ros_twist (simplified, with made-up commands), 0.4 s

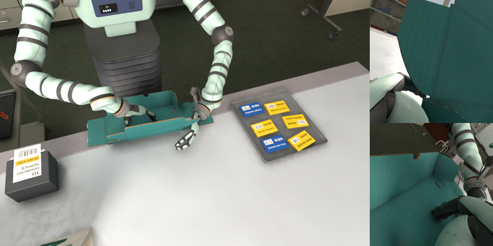R 512 -37 793, 7 3 -100, 0 100 3, 81, tips 13 -7 102, 18 89 104, 4 87 106. L 611 63 811, -6 -94 -34, -100 6 0, 81, tips 14 12 103, 18 -88 105, 3 -90 105. Base. Camera 1071 -91 1541, -55 23 -81, 34 94 3

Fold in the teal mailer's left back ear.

right_twist: {linear: {x: 0.000, y: 0.000, z: 0.000}, angular: {x: 0.00, y: 0.00, z: 0.00}}
right_gripper: {position: 0.080}
right_thumb: {thumb_x: 0.003, thumb_y: 0.001, thumb_z: 0.000}
right_index: {index_x: 0.000, index_y: 0.000, index_z: 0.000}
right_middle: {middle_x: -0.001, middle_y: 0.003, middle_z: -0.001}
left_twist: {linear: {x: 0.015, y: -0.018, z: -0.008}, angular: {x: 0.00, y: 0.00, z: 0.00}}
left_gripper: {position: 0.081}
left_thumb: {thumb_x: -0.001, thumb_y: -0.003, thumb_z: 0.000}
left_index: {index_x: 0.000, index_y: 0.000, index_z: 0.000}
left_middle: {middle_x: 0.000, middle_y: 0.000, middle_z: 0.000}
cmd_vel: {linear: {x: 0.000, y: 0.000}, angular: {z: 0.000}}
